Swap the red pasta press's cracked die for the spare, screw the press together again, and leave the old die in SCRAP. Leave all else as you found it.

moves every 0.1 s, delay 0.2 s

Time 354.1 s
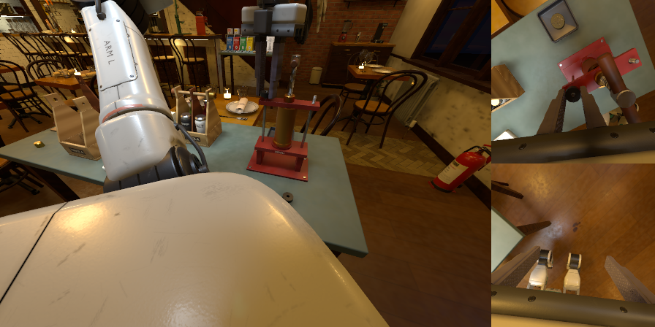C540 R593538242500600500534500406128e570484172 L515538364500600500572500431029e448495340 E570540

L500501500500502500500
hold
L500500500
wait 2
L500500500500475500500e499490492
L500500500500451500500
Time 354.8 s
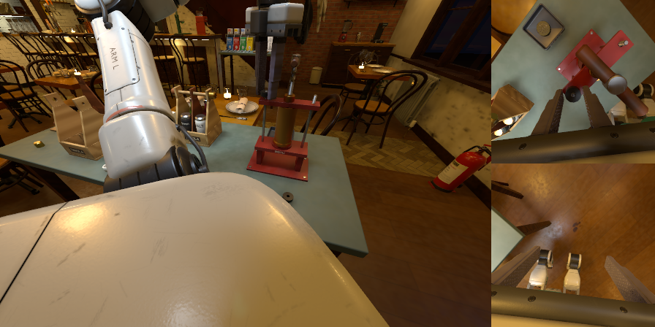C540 R593537242500600500534500406128e570484172 L515538364500600500557500418039e448498343 E570540

L500499499500443500500e500480483
L500499500500443500500
L500500500500442500500
L500500500500442500500e502488489
L500500500500443500500e502494495
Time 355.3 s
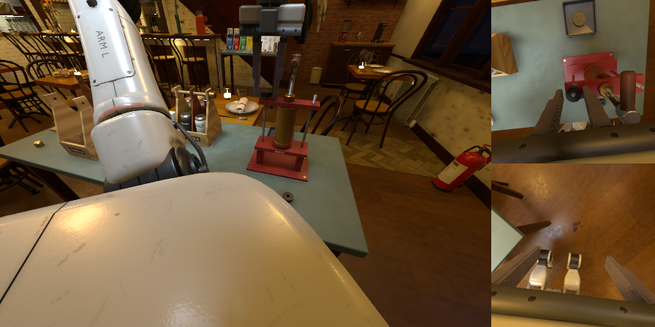C540 R593537242500600500534500406128e570484172 L515538364500600500599500484039e448490336 E570540

L500500500500443500500e501499500
L500500500500443501500e500500501
L500500500500443501500e501500501
L500500500500442500500e500501501
L500500500500442500500e500501500
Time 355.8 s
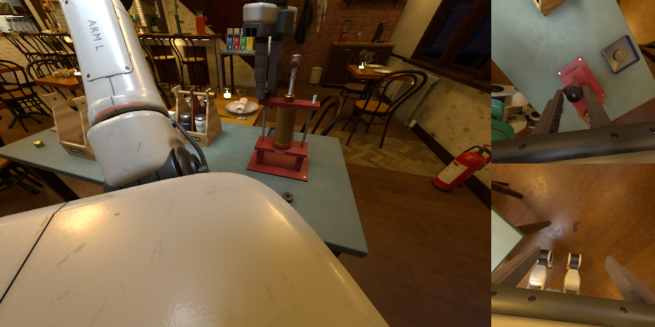C540 R593538242500600500534500406128e570484172 L515538364500600500559500581039e448487333 E570540

L500500500500443500500e501500500
L500500500500443501500e501500500
L500500500500442500500e500500501
L500500501500442500500e500500501
L500500500500443500500e500499499
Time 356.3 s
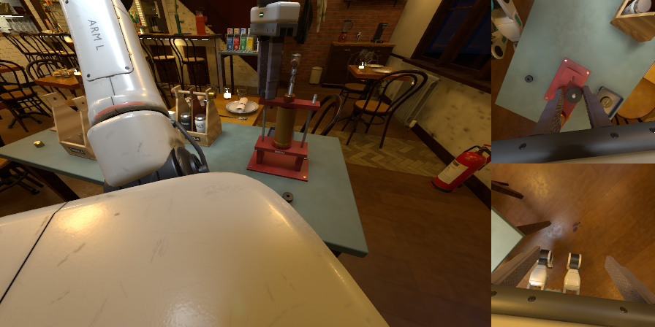C540 R593537242500600500534500406128e570484172 L515538364500600500455500589039e449487333 E570540

L500501500500443500500e501499499
L500500500500442500500e500501500
L500500500500442500500e500502502
L500500500500443500500e500501502
L500500500500443500500e500500501
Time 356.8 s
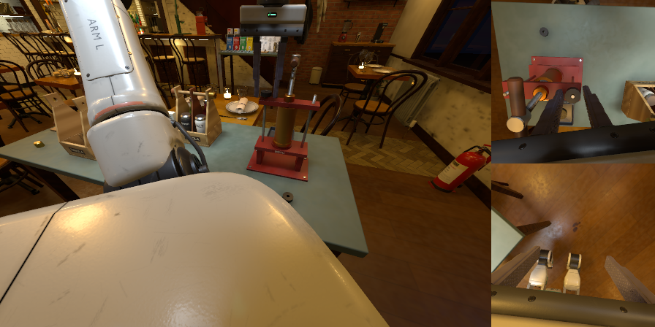C540 R593537242500600500534500406128e570484172 L515538364500600500400500500039e448486333 E570540

L500500500500442500500e500499499
L500500500500442500500e500499499
L500500500500443500500e501495495
L500500500500447500461e501496496
L500500500500467500500
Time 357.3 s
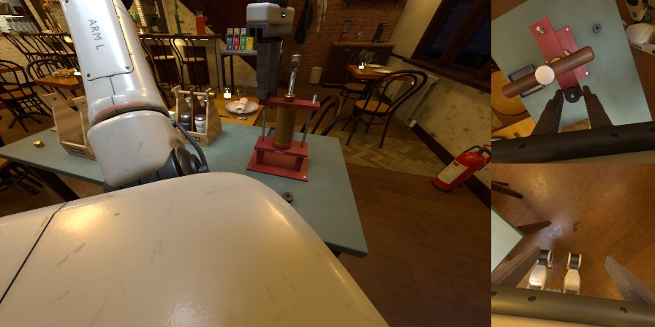C540 R593538242500600500534500406128e570484172 L515538364500600500455500411039e449487333 E570540

L500500500500488500500
hold
hold
hold
hold
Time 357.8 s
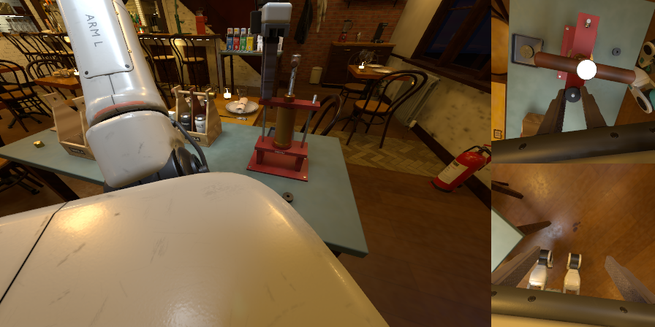C540 R593538242500600500534500406128e570484172 L515538364500600500505500400029e449485331 E570540

hold
L500500499500525500500
L500500499500550500500
L500500499500558499500
L500500499499558499500e498515513
L500500499499558500500e500508507
L500500498500558500500e500503503
